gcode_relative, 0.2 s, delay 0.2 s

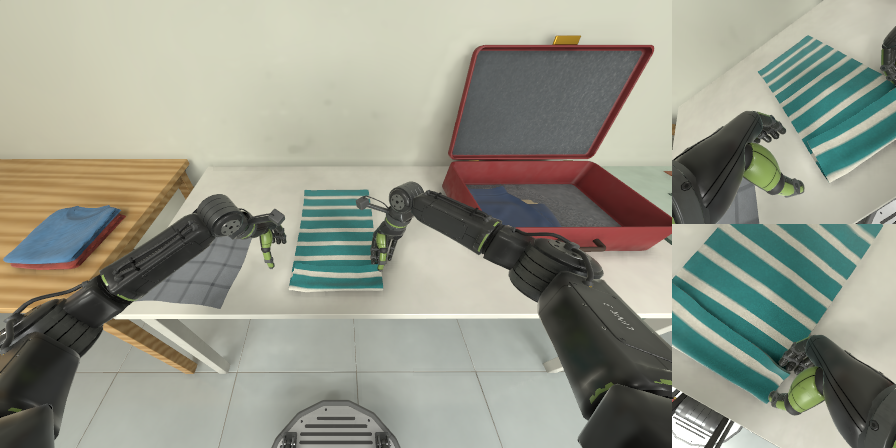R 503 -121 48, -63 12 -76, 77 7 -63, 42, tips 15 19 125, 21 75 125, 4 75 126, -12 76 122, -28 78 109. L 503 163 106, -16 -17 -97, -98 11 15, 78, tips 15 0 125, 21 -93 125, 4 -93 125, -13 -94 122, -28 -95 107. Base. Head 0 46. Camera 104 1 627, 69 0 -72, 0 -100 0

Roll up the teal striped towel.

T1 G91 G1 X6.9 Y-13.4 Z7.3 A0.3 B-3.5 C-0.5 S55.9
T1 M100 (thumb) -0.1 -3.9 0.0
T1 M100 (index) 0.0 4.4 0.0
T1 M100 (middle) 0.0 4.5 0.0
T1 M100 (ring) 0.0 2.4 0.0
T1 M100 (little) -0.1 3.3 0.1
T2 G91 G1 X0.0 Y-4.0 Z-1.3 A0.5 B-0.4 C0.0 S68.9
T2 M100 (thumb) 0.0 -3.4 1.0
T2 M100 (index) 0.0 1.7 1.0
T2 M100 (middle) 0.0 2.1 0.0
T2 M100 (ring) 0.0 1.2 0.0
T2 M100 (little) -0.1 1.0 0.0
